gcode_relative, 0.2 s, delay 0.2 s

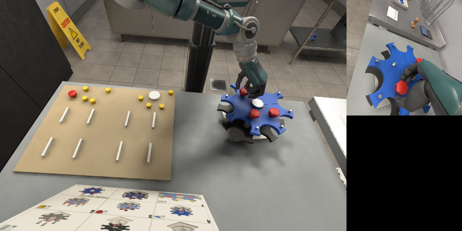R 409 6 157, -6 -8 -100, 69 72 -10, 39, tips 15 19 124, 24 73 125, 6 73 125, -10 41 61, -22 40 56. Base. Camera 808 -357 611, -58 13 -81, 17 98 4

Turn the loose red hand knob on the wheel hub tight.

G91 G1 X0.0 Y0.0 Z0.0 A0.0 B0.0 C10.9 S38.0
M100 (thumb) 0.0 1.1 0.3
M100 (ring) 0.1 0.2 1.0
M100 (little) -0.2 0.2 1.0
